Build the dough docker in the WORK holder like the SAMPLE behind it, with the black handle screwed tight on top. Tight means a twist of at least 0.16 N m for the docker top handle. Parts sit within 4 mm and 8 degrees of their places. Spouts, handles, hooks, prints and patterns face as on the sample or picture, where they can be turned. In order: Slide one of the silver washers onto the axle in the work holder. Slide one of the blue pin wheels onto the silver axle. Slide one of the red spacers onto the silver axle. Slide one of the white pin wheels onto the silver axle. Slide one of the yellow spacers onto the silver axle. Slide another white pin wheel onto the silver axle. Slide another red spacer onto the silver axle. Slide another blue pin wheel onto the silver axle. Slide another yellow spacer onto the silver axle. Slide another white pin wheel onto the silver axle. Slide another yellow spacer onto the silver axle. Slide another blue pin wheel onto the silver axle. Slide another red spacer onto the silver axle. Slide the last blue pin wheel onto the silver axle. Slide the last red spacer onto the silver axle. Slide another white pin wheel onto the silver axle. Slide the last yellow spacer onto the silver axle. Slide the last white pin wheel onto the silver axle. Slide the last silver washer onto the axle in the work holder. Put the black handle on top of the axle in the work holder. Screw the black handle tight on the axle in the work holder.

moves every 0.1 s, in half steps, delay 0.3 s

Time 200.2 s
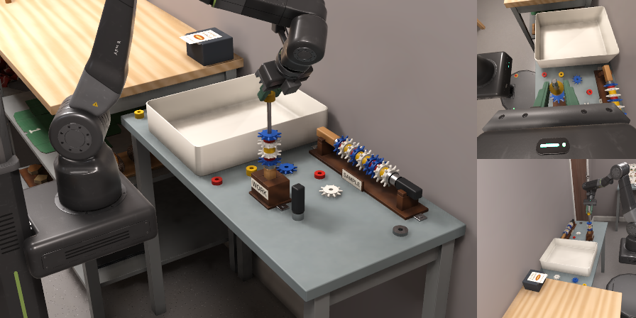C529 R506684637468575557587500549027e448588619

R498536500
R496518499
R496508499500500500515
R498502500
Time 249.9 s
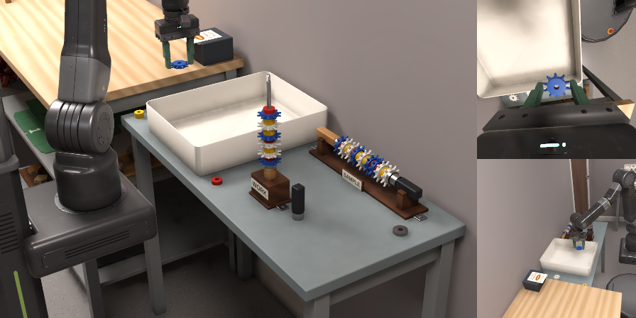C529 R454691720499600502409500458054e413583652

R552456419
R552458419
R552460419
R554464419
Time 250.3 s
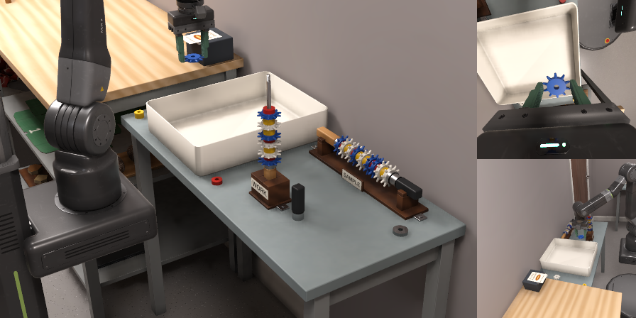C529 R463681705499600502409500458054e412579639

R553466417498498499500
R553468417
R555470416498498500500
R555474416498496500500
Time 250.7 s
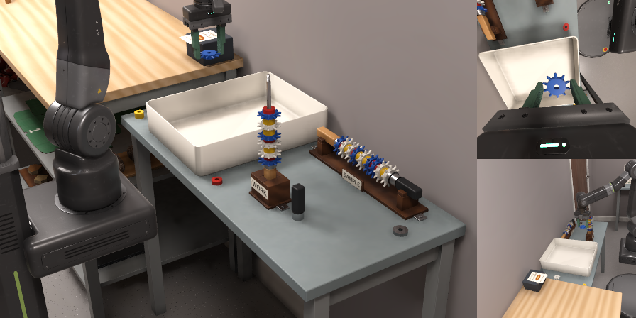C529 R476672685499600502410500457054e410578630

R555476414
R555478414500496498500
R555480414
R555484414498496499500
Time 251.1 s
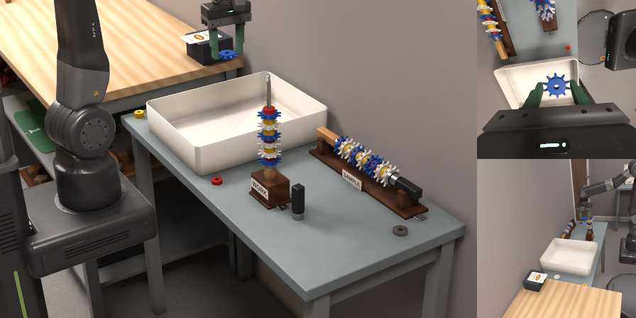C529 R486667668499600501411499455054e410578626

R553490415498496499500
R549496422498496499500
R541498434
R528502456498498499500
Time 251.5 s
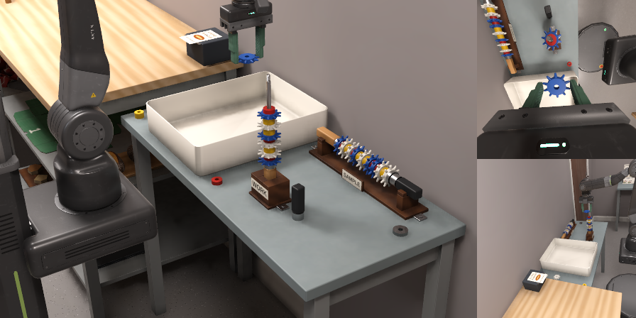C529 R498663649499600501412500453054e413578625

R516504473
R509504485500498500500
R502504493
hold
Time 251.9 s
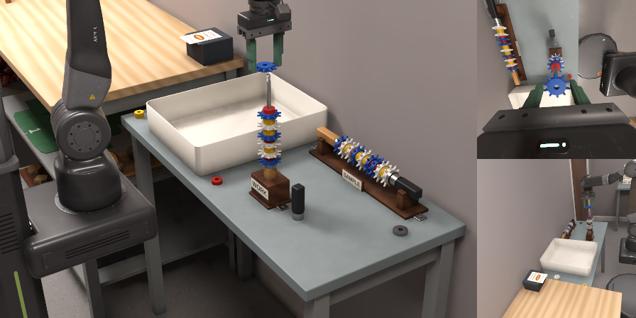C529 R506663636500600500413500451054e418579625

R498500500500500498500
hold
hold
hold
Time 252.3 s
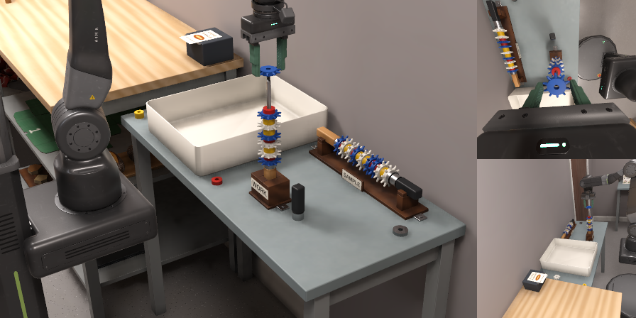C529 R507664635500600500413500450054e418579625

hold
R499500502
hold
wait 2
R498500500
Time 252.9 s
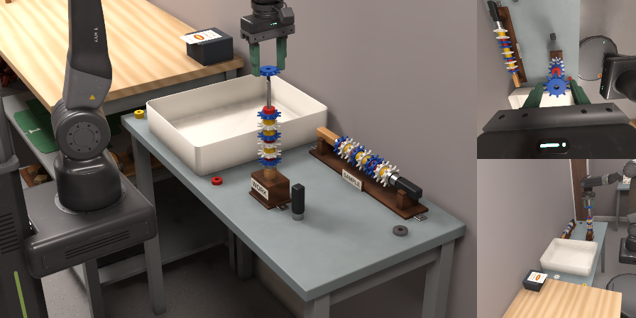C529 R507664635500600500413500450054e418579625

R498502500
R498504500
R498506500
R498508500
R500508500
R500508500
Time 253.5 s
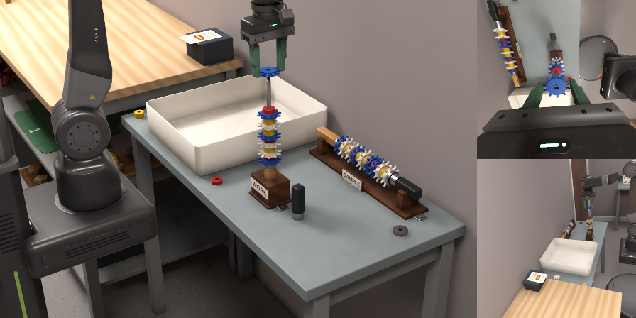C529 R507665635500600500413500450054e419579625

R498508499
R498508499
R498508500
R500510500
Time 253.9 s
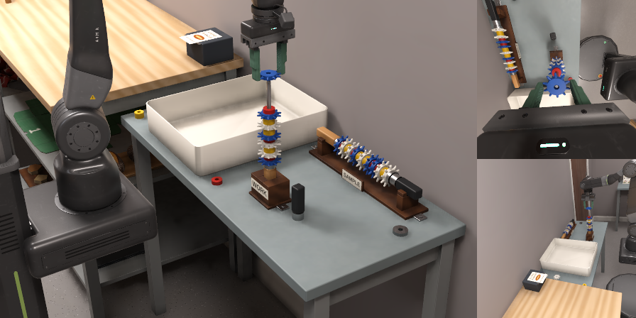C529 R507667635500600500413500450054e419579625

R500510500
R498506500
hold
hold
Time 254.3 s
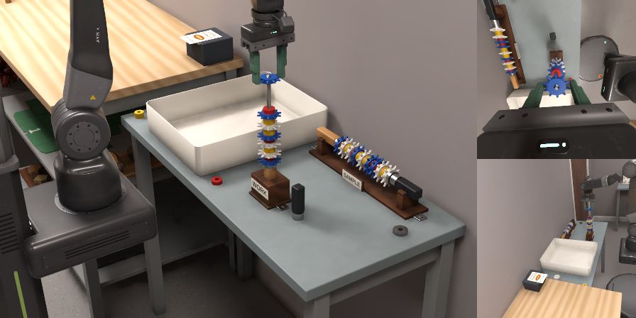C529 R507669635500600500413500450054e420579625

hold
R500522500
R500546500
R500558500
R498558499
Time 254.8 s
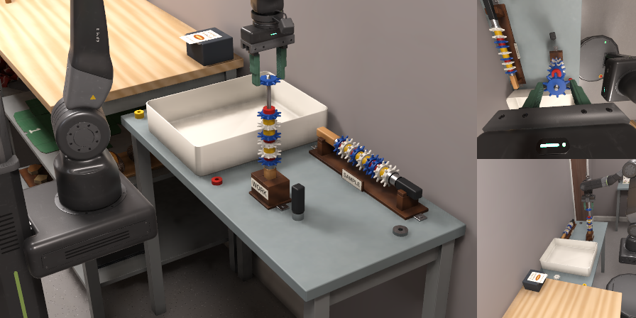C529 R507670635500600500413500450054e421579626

R498544499
R498526500
R498514500
R498508500500500500512
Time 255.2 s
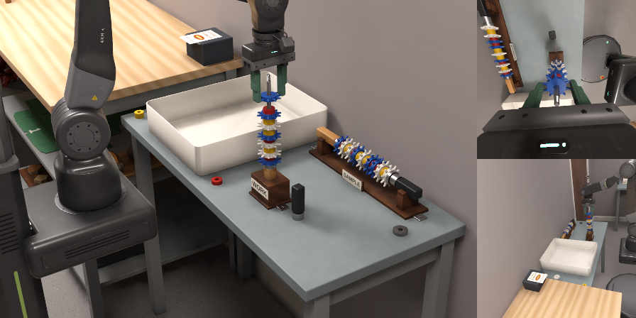C529 R507683635500600500413500450054e426580627

hold
hold
hold
hold
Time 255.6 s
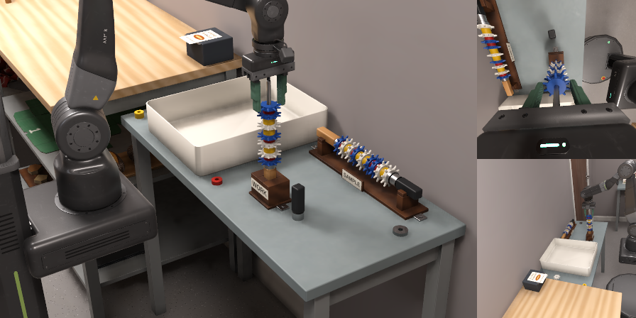C529 R507686635500600500413500450054e427580627

hold
hold
hold
R484490520
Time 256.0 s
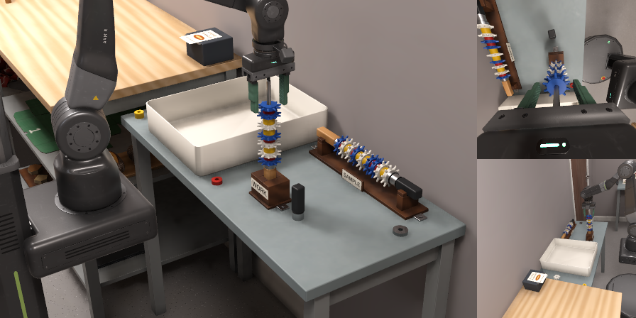C529 R507686635500600500413500450066e427581628

R469486541502502501500
R451504553505502503500
R442532556507502504500
R439558546509504504500
R440576533510504506478
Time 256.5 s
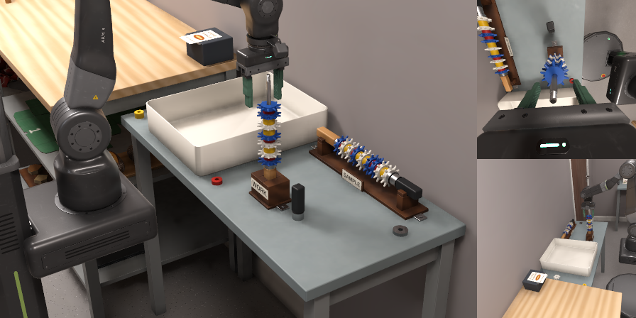C529 R501685643499600502413500451066e423580628

R443586520510504506500
R447590511510504506500
R452592506509502504500
R456594505507502502500
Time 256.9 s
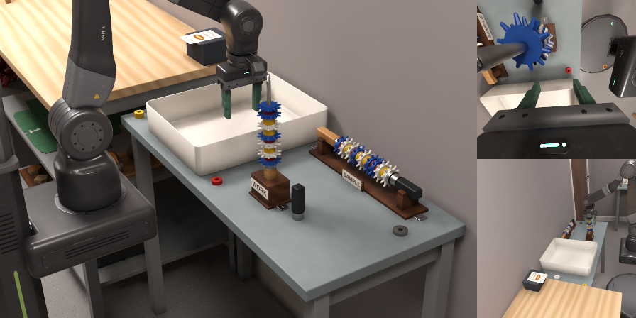C529 R486704651495599509411500454066e424580631

R461594508
R466594511502500501500
R474586511
R482574509
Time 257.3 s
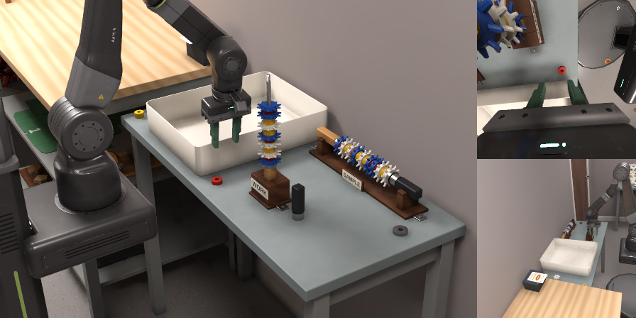C529 R477725653493599514411500455044e435584638

R489552505
R492532502
R496516501
R498508500
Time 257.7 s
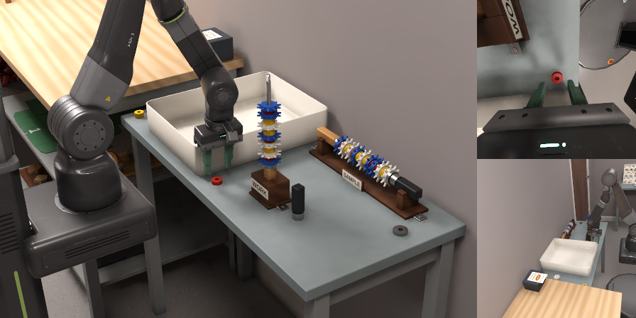C529 R474739655493599514411500455044e449592647

R500504500
hold
hold
hold
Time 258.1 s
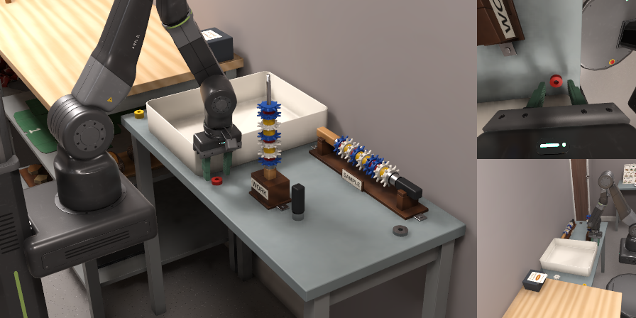C529 R474741655493599514411500455044e451594649

R498510500
R498522500
R500520500
R500512500
hold
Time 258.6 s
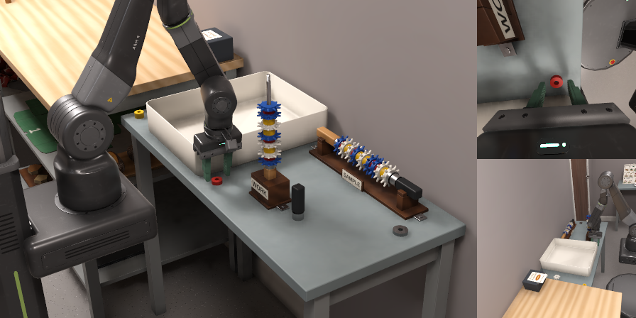C529 R474744655493599514411500455044e454596650

hold
R498498499500500500476
hold
hold
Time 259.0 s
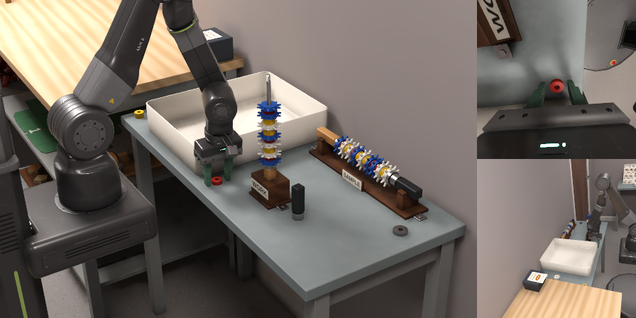C529 R474745655493599514411500455044e455597651

hold
hold
hold
hold
hold
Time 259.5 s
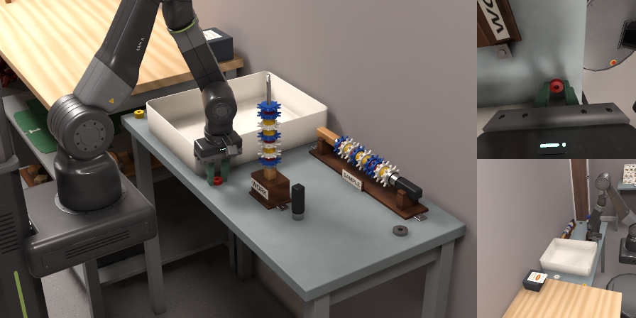C529 R474745655493599514411500455027e455597651

R500472500500500500490
R501442498
R507416494
R514402490500498500500
R520396489500496500500
R519396487500494500500
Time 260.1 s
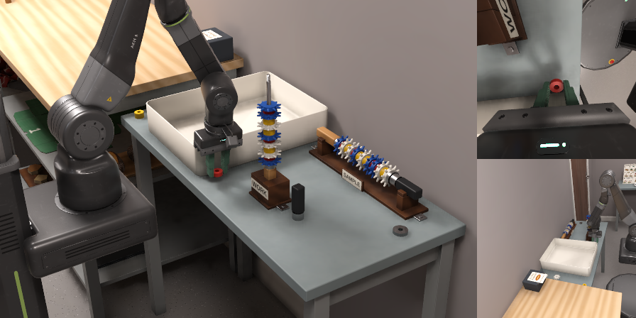C529 R475731655493599514411500455027e445589645

R514394488
R508392492500496500500
R506394492
R508394490
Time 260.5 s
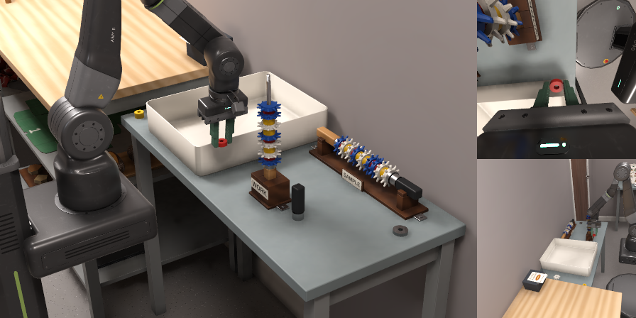C529 R479711652493599514412500452027e426581632

R514394488
R521396484
R532402480
R543408475
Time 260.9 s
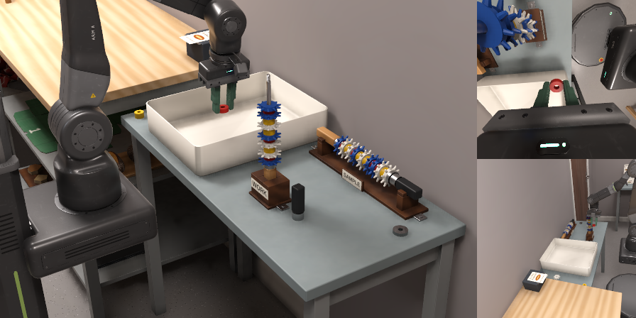C529 R481687650493599514413500451027e410578624

R558420469
R571436464
R575462461
R569486464
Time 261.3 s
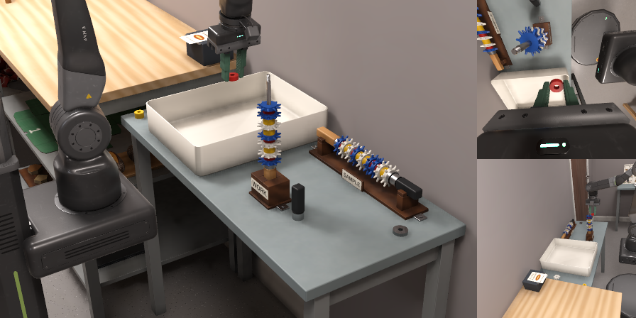C529 R490667644493599514413500451027e408577622

R551502475
R531508484
R515508492500498498500
R505508497
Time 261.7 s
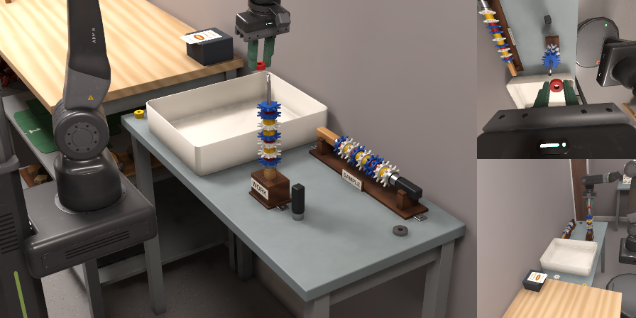C529 R505662636492599514413500451027e420579624

hold
hold
hold
R498500500
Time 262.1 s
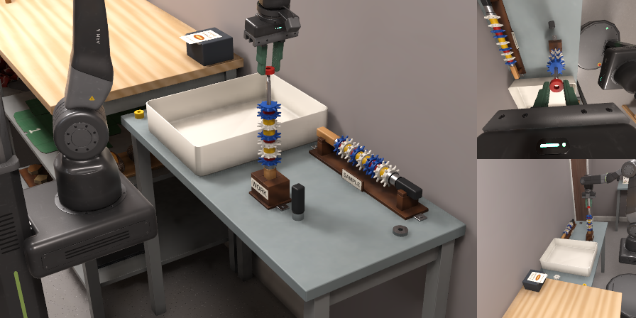C529 R507664635492599514413500450027e422579624

R498502500
R498506500
R498508500
R498510500
R498510500
R498510500
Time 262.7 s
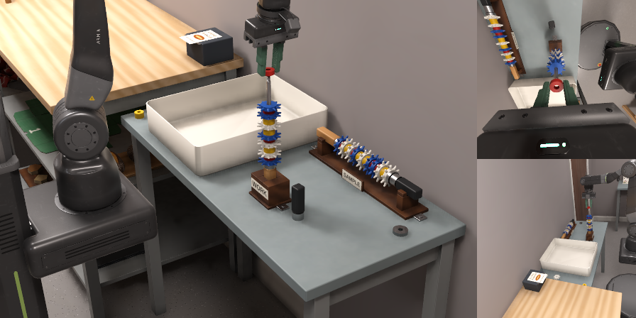C529 R507665635492599514413500450027e422579624

R500510500
R500510500
R498510500
R498508500
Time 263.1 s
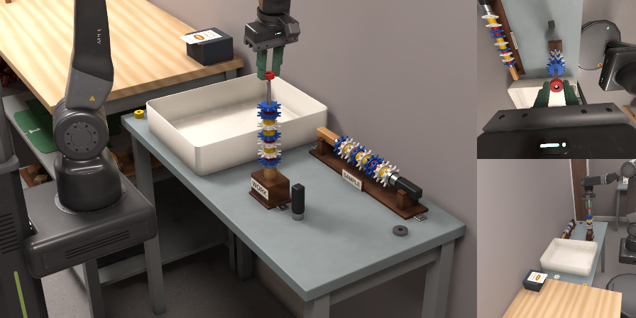C529 R507667635492599514413500450027e423579624

R498504500
hold
hold
R498518500
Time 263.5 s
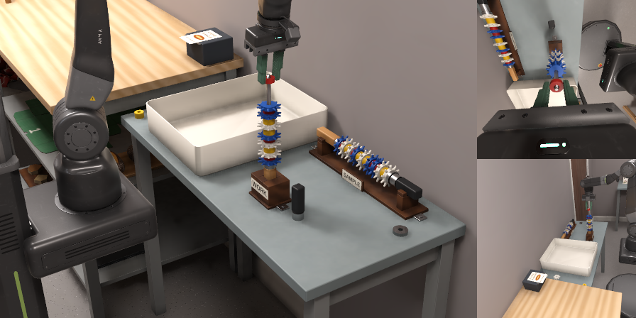C529 R507669635492599514413500450027e424580625

R498540500
R498550500
R498548500
R498536500
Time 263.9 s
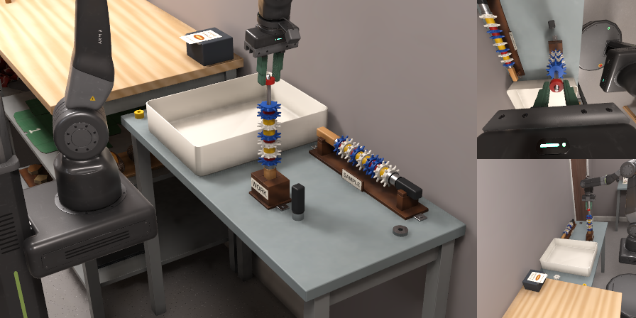C529 R506674635492599514413500450027e425580625

R500522500
R498510499
R498504499500500500515
R498502500
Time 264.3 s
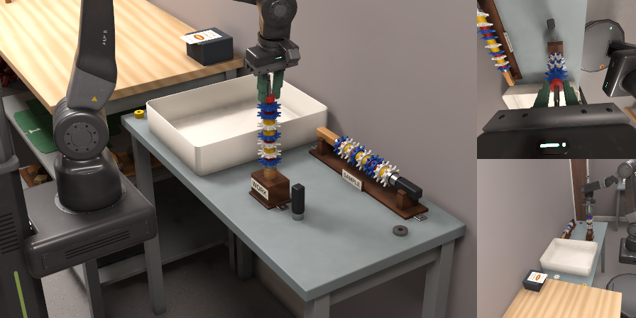C529 R507682635492599514413500450027e429581626

hold
hold
hold
hold
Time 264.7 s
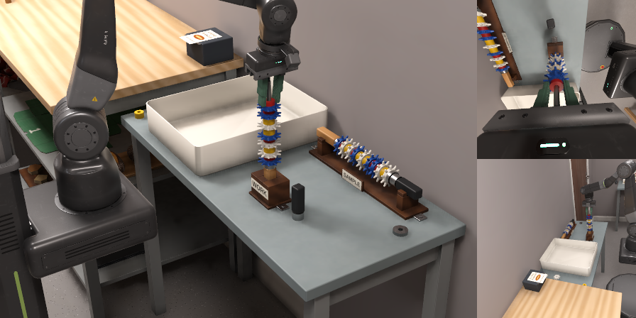C529 R507683635492599514413500450030e429581626

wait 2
R489488521500500500530
R479480547
R468486572498496499500
R467498589498494499500
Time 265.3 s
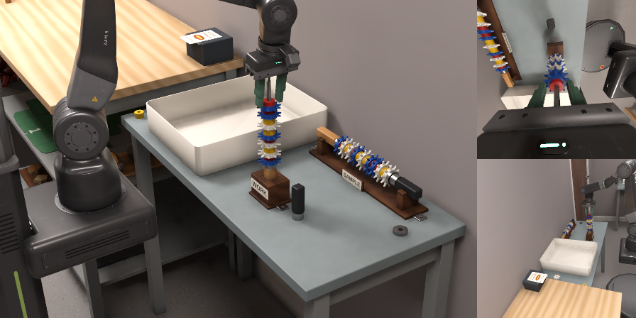C529 R506683636492599514413500450042e428581626

R467506597498494499500
R467514599498496499500
R469520598498496499500
R470522596500496498500
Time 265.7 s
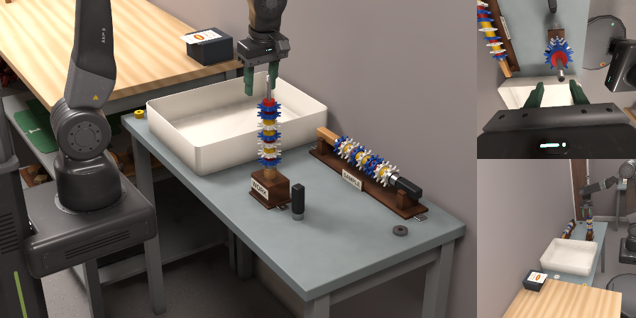C529 R500681653493599512415500448071e424580630

R470524596
R468526597500498500500
R470526596500496500500
R470526596500498498500
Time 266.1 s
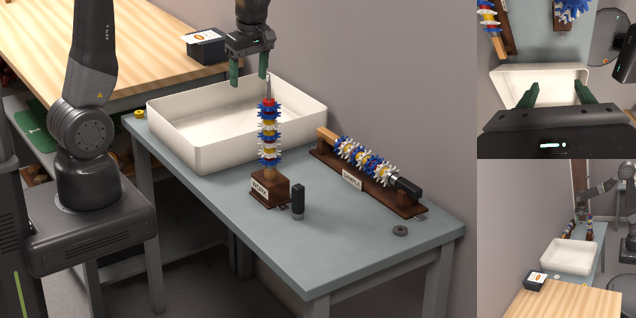C529 R494685675494599510416500445072e424581637

R468526595500498498500
R470526594
R470528594
R470528594
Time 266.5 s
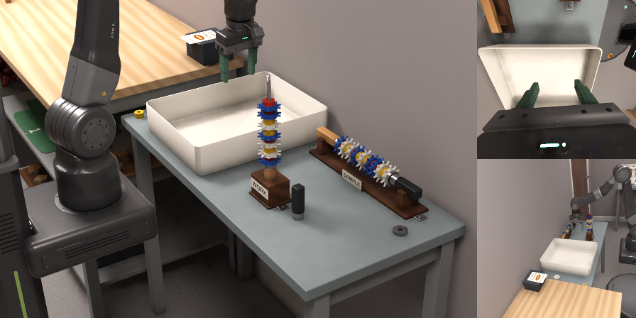C529 R487691696494600508417500444072e427584648

R470528594500498500500
R469528592
R469530592500498500500
R469530592
